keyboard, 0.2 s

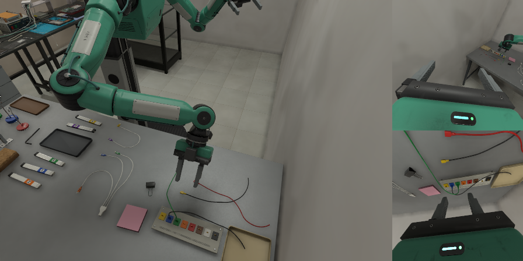R -25 603 374, -22 80 -56, 94 2 -34, 50. L 250 332 1134, 37 32 -87, -93 8 -36, 110. Camera 732, 0 71 70, 100 -1 0

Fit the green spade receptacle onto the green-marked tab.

R> r1 w1
